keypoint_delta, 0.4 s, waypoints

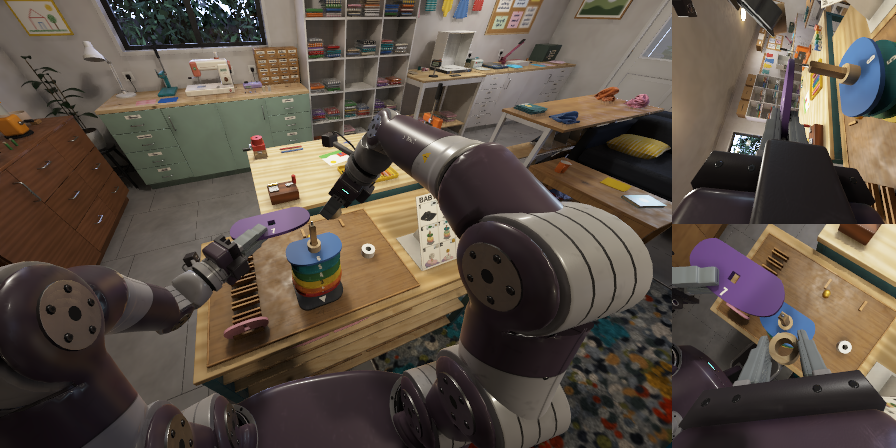R -12 342 416, -46 86 20, 40 0 91, 38. L -179 386 372, 53 0 85, 0 100 -1, 13. Base. Camera 756, 0 69 72, 100 0 0

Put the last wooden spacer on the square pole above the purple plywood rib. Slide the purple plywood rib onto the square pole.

R500500500503501509495501492 L595509535500488500500514500
